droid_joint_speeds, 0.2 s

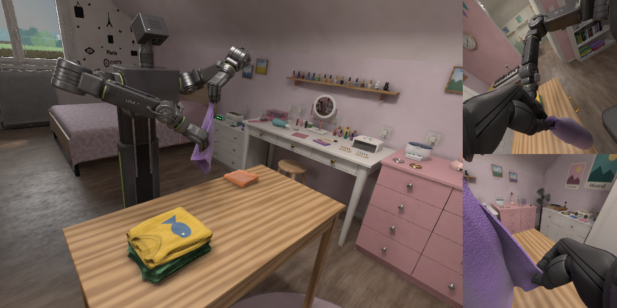R joints 106 35 -117 103 103 -20 42, 516 13 1051, -25 49 -83, 87 50 3, 0, tips 10 29 105, 14 42 105, 3 42 108, -11 39 102, -24 40 92. L joints 131 46 -114 104 142 -60 -31, 444 98 1210, -12 -4 -99, -20 98 -1, 1, tips 10 -28 106, 15 -42 105, 3 -42 106, -11 -38 102, -23 -40 92. Torso joints 764. Base. Camera 1243 -529 1387, -67 64 -37, 66 74 8

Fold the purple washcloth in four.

[0.32, 0.08, -0.14, 0.36, -1.15, -0.23, 1.32, 0.99, 0.000, 0.000, 0.000, 0.000, 0.000, 0.000, 0.000, 0.000, 0.000, 0.000, 0.000, 0.000, 0.000, 0.000, 0.000, 0.18, 0.20, -0.22, 0.23, -0.17, 0.27, 0.60, 1.00, 0.000, 0.000, 0.000, 0.000, 0.000, 0.000, 0.000, 0.000, 0.000, 0.000, 0.000, 0.000, 0.000, 0.000, 0.000, -0.006, 0.000, 0.000, 0.00]
